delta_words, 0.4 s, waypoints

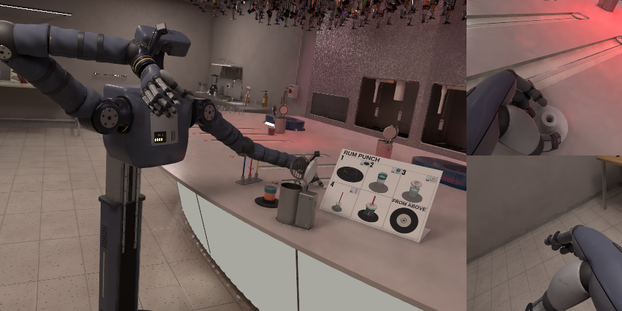R -115 97 921, 82 56 -11, -18 7 -98, 96, tips 15 -12 123, 21 106 124, 4 106 125, -13 107 122, -28 104 102. L 523 558 1917, 75 66 7, 9 0 -100, 26, tips 15 -18 125, 15 -75 126, 6 -43 75, -10 -40 67, -22 -39 59. Base. Camera 584, 2 23 97, 100 -10 0

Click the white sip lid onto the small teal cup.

R right 0 L right 0 close 13t500491500i500511500m500500500r500500500l500500500 B500500500
